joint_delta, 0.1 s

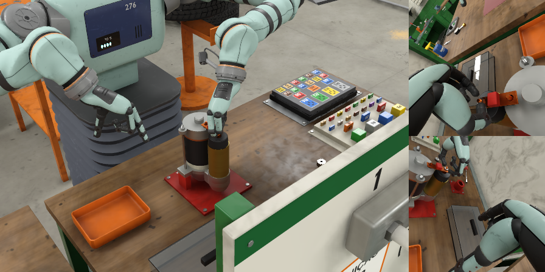R joints 57 74 -29 120 112 -88 42, 454 -213 260, 0 0 -100, 76 65 0, 60, tips 13 -11 103, 13 88 104, 5 37 63. L joints 88 46 -72 102 96 -63 38, 490 -3 186, 0 0 -100, -55 84 0, 6, tips 14 -26 90, 15 -53 92, 6 -36 60. Torso joints 277. Base. Camera 1133 -520 795, -64 48 -60, 62 79 -3

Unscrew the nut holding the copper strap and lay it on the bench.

R500499499499500500500499t500500500i500501500m500500500 L480493527461595497316500t500501500i499500500m499500502 B500500500
